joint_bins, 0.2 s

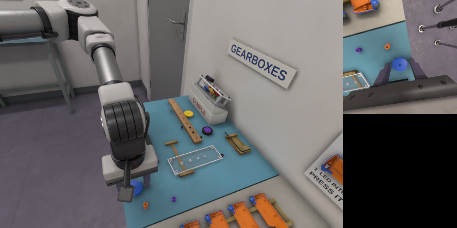R joints 2 88 108 125 102 77 3, 410 -341 15, 0 0 -100, -75 66 0, 51. Torso joints 649. Base. Camera 241 -512 444, 70 33 -63, 47 -88 5

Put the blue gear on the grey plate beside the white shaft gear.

128 128 128 128 128 128 128 77 128 128 128 128
